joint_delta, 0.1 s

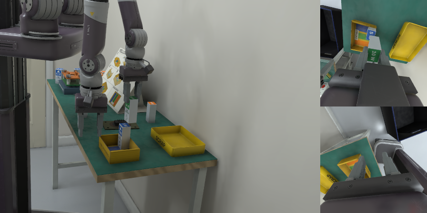R joints 35 22 66 95 -27 -2 -115, 261 -327 941, 0 2 -100, -96 -28 0, 47. L joints -46 53 12 87 -1 28 166, 372 -130 1003, 1 0 -100, 87 49 1, 32. Torso joints 894. Base. Camera 449 -1312 1367, 2 95 -31, 99 1 10

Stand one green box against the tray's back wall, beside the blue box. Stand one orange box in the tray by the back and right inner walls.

R586500491496460515465500 L479551477429509540481497 B500500500
